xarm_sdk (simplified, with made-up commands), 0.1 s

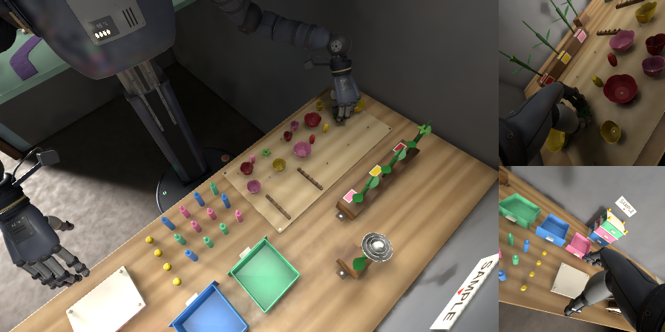R 430 -310 214, 0 0 -100, 100 0 0, 96, tips 15 -12 123, 21 106 124, 4 106 125, -13 107 122, -28 104 102. L 367 505 18, 0 0 -100, -95 30 0, 19, tips 16 -32 125, 24 -70 126, 6 -62 126, -10 -40 66, -22 -39 59. Base. Camera 772 -32 742, -48 21 -85, 54 84 -10
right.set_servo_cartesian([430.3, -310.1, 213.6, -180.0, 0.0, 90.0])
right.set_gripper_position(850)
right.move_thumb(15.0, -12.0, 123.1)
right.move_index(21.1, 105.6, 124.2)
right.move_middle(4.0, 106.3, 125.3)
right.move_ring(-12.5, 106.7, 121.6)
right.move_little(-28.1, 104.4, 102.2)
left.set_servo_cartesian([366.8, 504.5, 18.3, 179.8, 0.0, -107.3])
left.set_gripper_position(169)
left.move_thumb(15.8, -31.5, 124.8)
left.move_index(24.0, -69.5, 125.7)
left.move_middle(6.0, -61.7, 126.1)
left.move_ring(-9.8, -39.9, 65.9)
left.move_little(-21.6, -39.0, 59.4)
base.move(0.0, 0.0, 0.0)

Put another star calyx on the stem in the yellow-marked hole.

right.set_servo_cartesian([430.3, -309.9, 213.7, -180.0, 0.0, 90.0])
left.set_servo_cartesian([366.5, 505.0, 18.0, 179.7, 0.0, -107.3])
left.set_gripper_position(7)
left.move_thumb(15.8, -43.5, 120.8)
left.move_index(22.7, -62.3, 123.9)
left.move_middle(6.0, -56.1, 123.6)
left.move_ring(-9.8, -39.9, 63.3)
left.move_little(-20.5, -39.0, 56.5)
